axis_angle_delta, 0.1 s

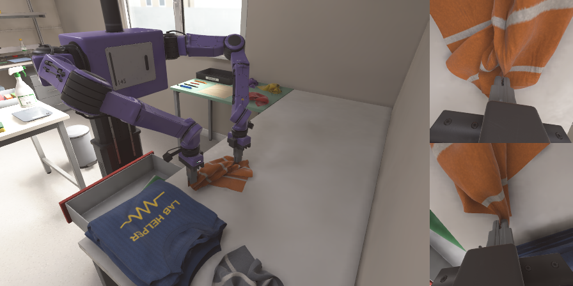R 428 -25 830, 0 0 -100, 98 -21 0, 3. L 479 218 817, 0 0 -100, -98 21 0, 2. Base. Camera 935 -549 1416, -52 69 -50, 79 61 0

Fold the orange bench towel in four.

right position: 0.8 0.3 -0.5; rotation: 0.00 0.01 -1.00 1.5; gripper: 0.1
left position: 1.9 0.0 -0.8; rotation: 0.03 -0.37 -0.93 1.4; gripper: 0.0
base: 0.0 0.0 0.0
